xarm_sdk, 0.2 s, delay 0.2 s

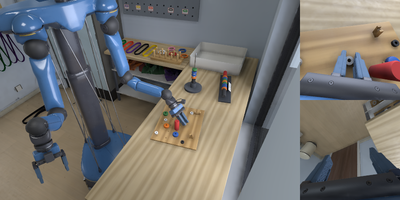R 548 -417 241, 35 -15 -93, 3 99 -15, 94. L 587 372 30, 70 9 -71, 14 -99 0, 21. Base. Camera 1205 -366 1003, -62 47 -63, 64 77 -6
right.set_servo_cartesian([548.2, -417.1, 241.3, -171.0, 20.3, -178.4])
right.set_gripper_position(850)
left.set_servo_cartesian([586.9, 372.2, 29.9, 179.6, -44.9, 8.3])
left.set_gripper_position(187)
base.move(0.0, 0.0, 0.0)

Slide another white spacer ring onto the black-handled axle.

left.set_servo_cartesian([586.2, 374.1, 49.5, 179.7, -44.9, 8.2])
left.set_gripper_position(0)
base.move(0.1, -0.1, 0.0)
